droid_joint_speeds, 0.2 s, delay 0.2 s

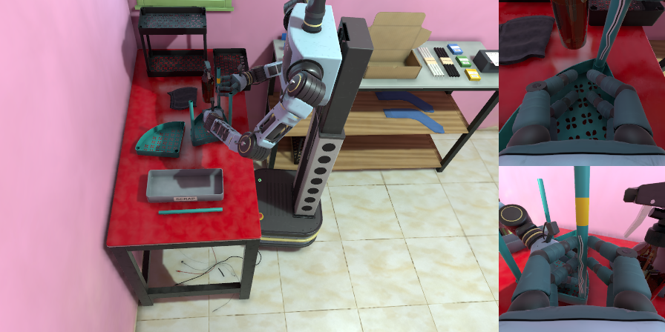R joints -39 13 2 106 132 -40 -36, 374 -165 144, 81 59 0, 59 -81 0, 8, tips 18 -11 130, 19 13 130, -19 13 130, -19 -11 130. L joints 31 16 -74 72 88 -28 26, 402 -118 31, 9 -81 -58, -99 -11 0, 12, tips 19 14 131, 19 -14 131, -19 -13 131, -19 15 131. Torso joints 762. Base. Camera 269 1124 1266, -3 -61 -79, -100 -3 6

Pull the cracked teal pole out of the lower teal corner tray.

[0.00, 0.00, 0.00, 0.00, 0.00, 0.00, 0.00, 1.00, 0.000, 0.000, 0.000, 0.000, 0.000, 0.000, 0.000, 0.000, 0.000, 0.000, 0.000, 0.000, 0.00, 0.00, 0.00, 0.00, 0.00, 0.00, 0.00, 0.89, 0.000, 0.000, 0.000, 0.000, 0.000, 0.000, 0.000, -0.021, 0.006, 0.000, 0.000, 0.000, 0.000, 0.000, 0.000, 0.00]
